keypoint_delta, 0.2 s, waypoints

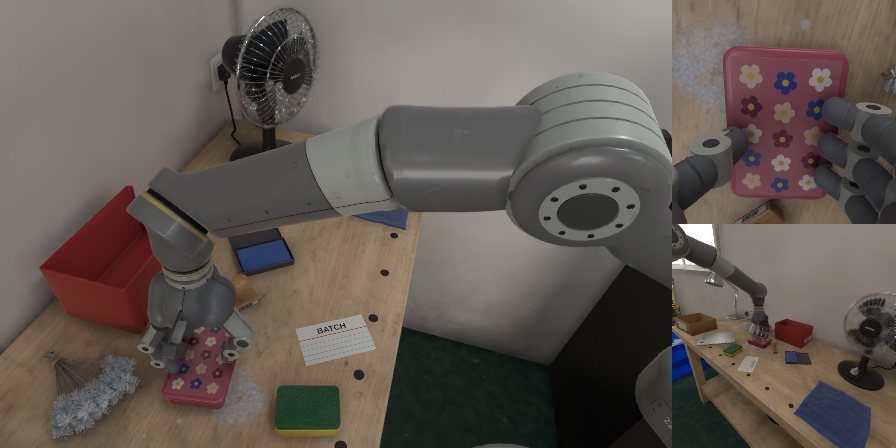R -160 602 376, -2 100 1, -100 -2 9, 54, tips 0 -40 176, 30 37 178, 0 37 178, -30 37 178. Camera 660, 5 66 75, 100 -8 0

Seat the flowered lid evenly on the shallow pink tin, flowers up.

R500525500506499497497500498t500501500i500500500m500501500r500501500
